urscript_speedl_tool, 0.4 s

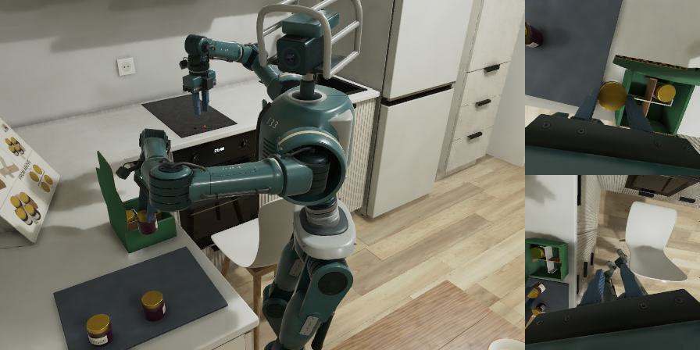R -204 536 1398, -1 100 0, 56 0 83, 30. L -323 694 1027, -19 97 -13, -55 0 83, 48. Base. Camera 839, 0 49 87, 100 0 0

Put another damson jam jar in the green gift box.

speedl(in_tool([0.000, 0.000, 0.000, 0.00, 0.00, 0.00]), a=5) # right
rq_move(185) # right
speedl(in_tool([0.015, 0.181, 0.006, 0.00, 0.00, 0.00]), a=5) # left
rq_move(167) # left
set_base([0.000, 0.000, 0.000])
